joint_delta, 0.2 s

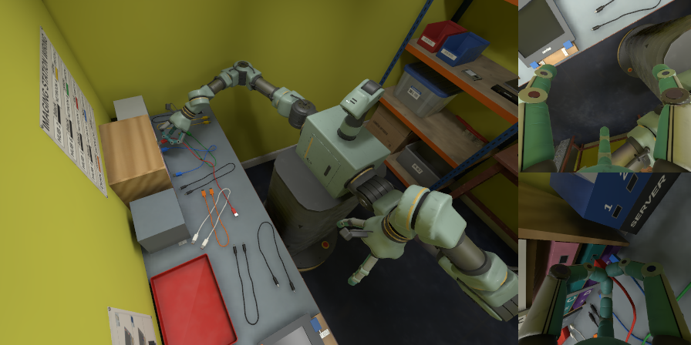R joints 91 80 -90 107 -129 56 26, 571 -463 892, 74 3 -67, -67 9 -74, 1, tips 0 -4 129, 11 4 134, -6 7 132. L joints 154 63 -103 114 -114 160 -101, 268 333 1127, 0 0 -100, 0 -100 0, 142, tips 0 82 147, 71 -41 147, -71 -41 147. Torso joints 221. Base. Camera 630 326 1714, -34 -45 -82, -86 50 9

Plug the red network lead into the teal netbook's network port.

R497480501478504490496499t500504498i485493489m510491491 L497499498497499498499500 B500500500
